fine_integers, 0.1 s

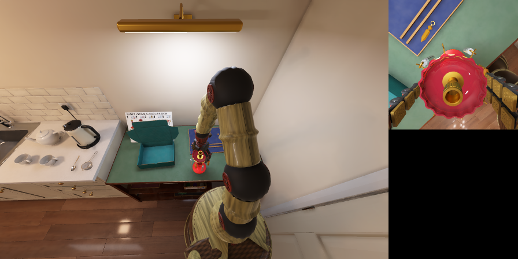R 442 -50 230, 0 0 -100, -90 -44 0, 114. Base. Camera 48 162 1080, 58 -24 -78, -38 -93 0
44233,-4985,23049,26680,-16552,3,11375,0,0,0

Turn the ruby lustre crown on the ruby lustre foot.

44225,-4988,23104,26452,-16894,-8,10497,2,-5,1
